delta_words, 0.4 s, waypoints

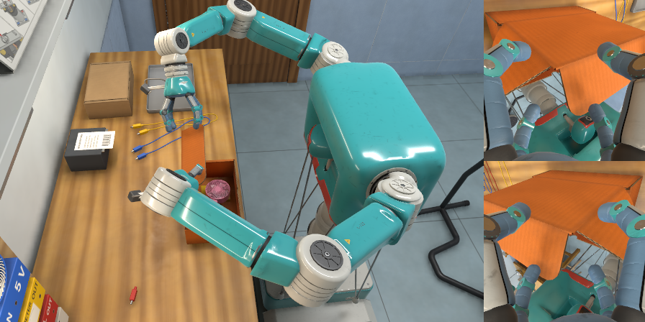R -132 722 762, 14 78 -61, 71 35 61, 83, tips 0 -49 123, 49 0 123, 0 48 123, -48 0 123. L -108 720 545, 4 78 63, -81 -34 48, 83, tips 0 48 123, 49 0 123, 0 -48 123, -48 0 123. Base. Camera 958, 2 75 66, 100 -3 0

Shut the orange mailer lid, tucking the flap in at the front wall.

R right 21 down 41 tipright 11 open 1t500500500i500500500m500500500r500500500 L right 21 down 41 away 4 tipaway 2 tipright 11 open 1t500500500i500500500m500500500r500500500 B500500500
